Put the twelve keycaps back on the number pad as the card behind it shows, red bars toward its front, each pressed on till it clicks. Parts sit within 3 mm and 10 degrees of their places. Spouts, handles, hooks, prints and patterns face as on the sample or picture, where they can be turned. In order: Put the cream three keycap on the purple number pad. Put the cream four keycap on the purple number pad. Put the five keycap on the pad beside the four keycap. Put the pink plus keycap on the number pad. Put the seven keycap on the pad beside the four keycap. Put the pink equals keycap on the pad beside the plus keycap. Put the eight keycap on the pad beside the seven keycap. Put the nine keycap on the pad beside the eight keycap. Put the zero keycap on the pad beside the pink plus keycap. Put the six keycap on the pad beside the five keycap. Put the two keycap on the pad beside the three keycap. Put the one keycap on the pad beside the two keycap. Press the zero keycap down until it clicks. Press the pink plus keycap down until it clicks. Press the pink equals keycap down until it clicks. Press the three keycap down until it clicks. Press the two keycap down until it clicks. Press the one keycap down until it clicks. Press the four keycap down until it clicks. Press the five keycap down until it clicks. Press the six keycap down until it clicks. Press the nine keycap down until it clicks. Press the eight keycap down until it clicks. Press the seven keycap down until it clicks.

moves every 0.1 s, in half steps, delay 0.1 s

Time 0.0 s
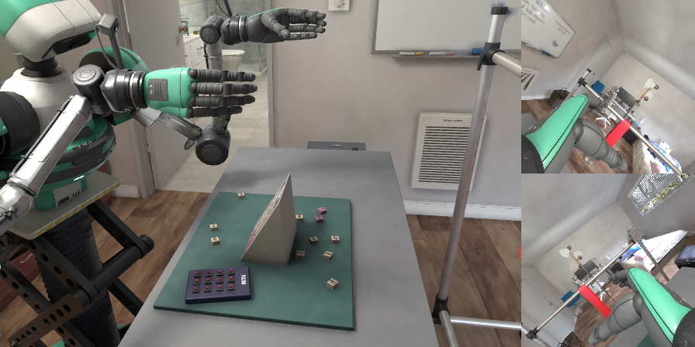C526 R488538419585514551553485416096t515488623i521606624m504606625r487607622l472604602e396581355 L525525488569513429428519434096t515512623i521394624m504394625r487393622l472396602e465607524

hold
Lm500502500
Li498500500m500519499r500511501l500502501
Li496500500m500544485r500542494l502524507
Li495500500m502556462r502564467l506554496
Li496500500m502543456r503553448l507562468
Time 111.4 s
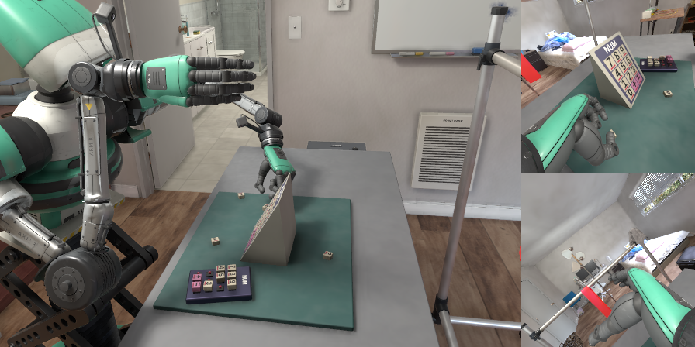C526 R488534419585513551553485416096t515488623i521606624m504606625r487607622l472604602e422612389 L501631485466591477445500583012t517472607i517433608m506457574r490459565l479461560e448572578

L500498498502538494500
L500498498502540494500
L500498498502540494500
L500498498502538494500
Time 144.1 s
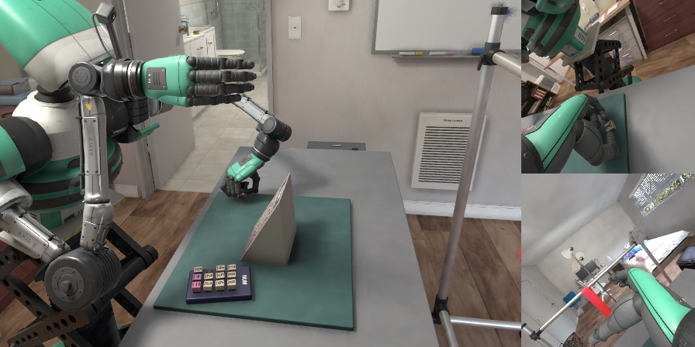C526 R488534419585513551553485416096t515488623i521606624m504606625r487607622l472604602e422612389 L483640503500600500597500523012t518473607i517433608m506457574r490459566l479461559e460575570

hold
Lt500498500i500505500
Li500505500
Lt500499500i500502500
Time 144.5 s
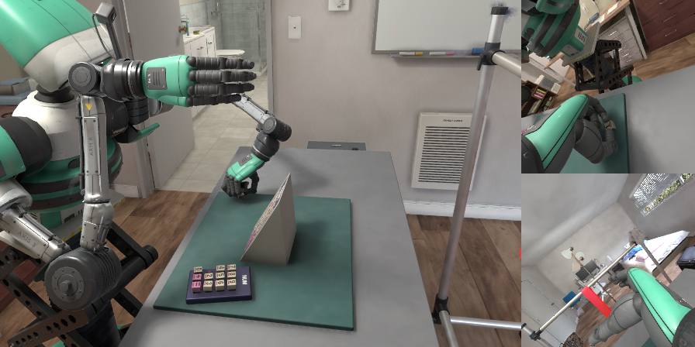C526 R488534419585513551553485416096t515488623i521606624m504606625r487607622l472604602e422612389 L483640503500600500597500523005t518468607i518439608m506457574r490459566l479461559e460575570

Lt500500499i500501499
Lt500498498i500502498m500500497r500500497l500499498
L500498500l501500497
L498490500t501496499i501504499m500500497
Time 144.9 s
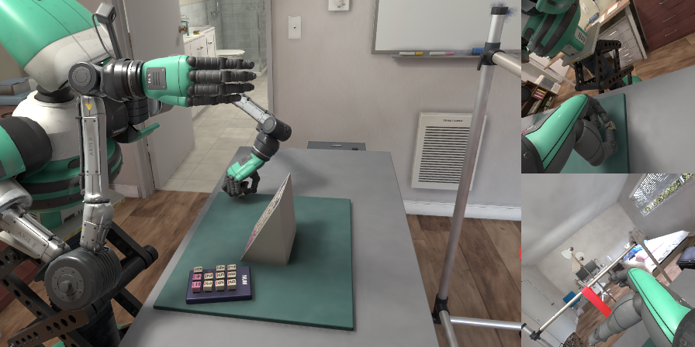C526 R488534419585513551553485416096t515488623i521606624m504606625r487607622l472604602e422612389 L483640503500600500597500523005t518468606i518440608m506456572r490459564l479461558e460575570

L498478500t500497499m500500497r500500497l501499498
L500466500498498500500m500500497l500500498
L499464488500490500500t500496498i501505498m500500497r500500497l500500498
L494474466500482502500m500500497r500500497l500500498
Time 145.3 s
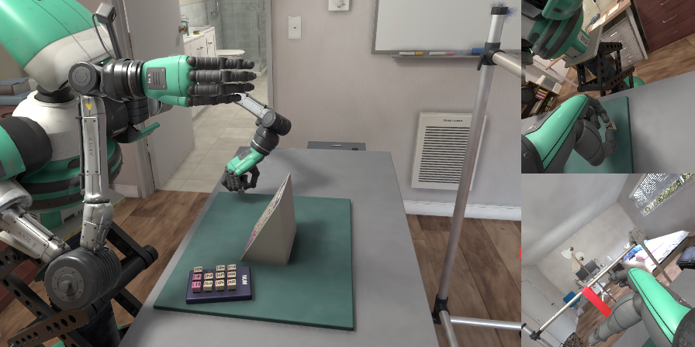C526 R488534419585513551553485416096t515488623i521606624m504606625r487607622l472604602e422612389 L483635503500600499597500525004t518468607i519440608m507456569r490459561l479460555e460574571

L492482445500474504500
L491486429498468504500m500500497r499499498l500499498
L490486421498464504500
L488488417498462504500
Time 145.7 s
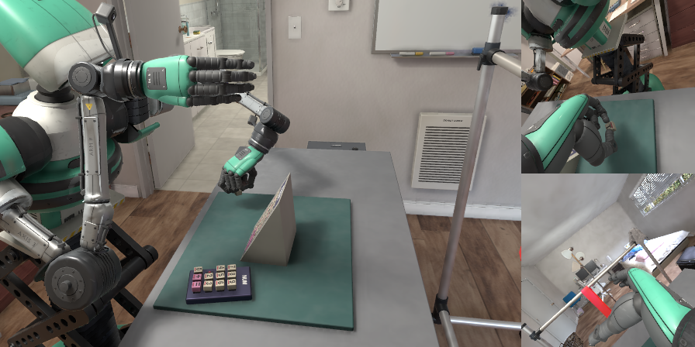C526 R488534419585513551553485416096t515488623i521606624m504606625r487607622l472604602e422612389 L482631491498600499590502543004t518468607i519440608m507456565r490459558l479460553e462574569

L486490415498462504500m500499499r500499499l500499499e522496479
L486490413496462504500e524492476
L488490413496462504500
L488490413496462504500
